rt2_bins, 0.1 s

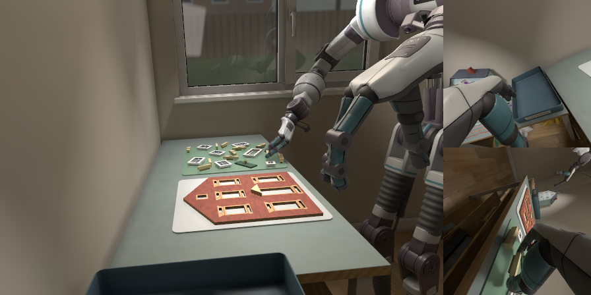R 403 -390 36, 65 -28 -71, 41 91 1, 37, tips 21 18 153, 22 96 155, 9 55 83. L 672 483 283, 0 0 -100, -100 0 0, 119, tips 21 13 152, 30 -130 154, 6 -130 154. Base. Camera 977 780 418, -28 -92 -26, -95 30 -5

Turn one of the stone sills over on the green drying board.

0 128 128 128 128 128 128 209 128 128 128 128 128 128 128 128 128 128 128 128 128 128 128 0 128 128 128 128 128 128 128 128 128 128 128 128
